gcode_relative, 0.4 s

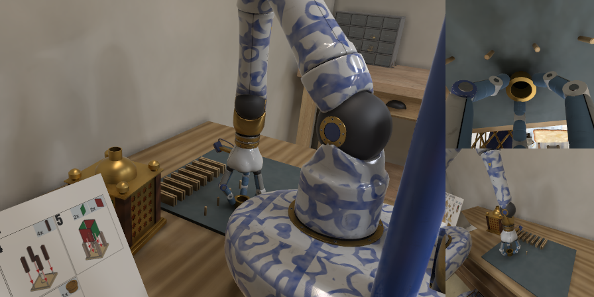R 332 -184 34, 0 1 -100, -63 -78 0, 36, tips 0 -24 146, 23 14 146, -24 14 146. Base. Camera -61 612 542, 46 -80 -39, -85 -52 6

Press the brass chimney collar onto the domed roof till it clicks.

G91 G1 X0.0 Y0.0 Z0.0 A0.0 B0.0 C0.0 S20.7
M100 (thumb) 0.0 3.1 -0.6
M100 (index) -2.7 -2.7 -1.5
M100 (middle) 3.9 -1.7 -1.1
